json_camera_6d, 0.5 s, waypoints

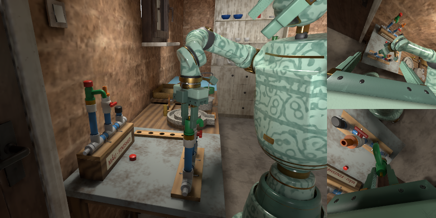R 83 45 654, 1 95 31, 61 24 -76, 27. L 200 -180 409, -57 59 58, 12 -63 76, 110. Base. Camera 1242, -1 -95 -31
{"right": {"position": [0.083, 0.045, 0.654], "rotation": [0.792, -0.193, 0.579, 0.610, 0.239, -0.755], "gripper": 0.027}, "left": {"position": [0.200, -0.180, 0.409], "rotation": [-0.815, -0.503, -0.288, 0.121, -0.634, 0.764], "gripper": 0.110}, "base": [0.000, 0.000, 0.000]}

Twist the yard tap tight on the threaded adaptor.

{"right": {"position": [0.084, 0.045, 0.655], "rotation": [0.928, 0.104, -0.358, -0.373, 0.292, -0.881], "gripper": 0.000}, "left": {"position": [0.200, -0.181, 0.409], "rotation": [-0.814, -0.505, -0.289, 0.120, -0.633, 0.765], "gripper": 0.110}, "base": [0.000, 0.000, 0.000]}
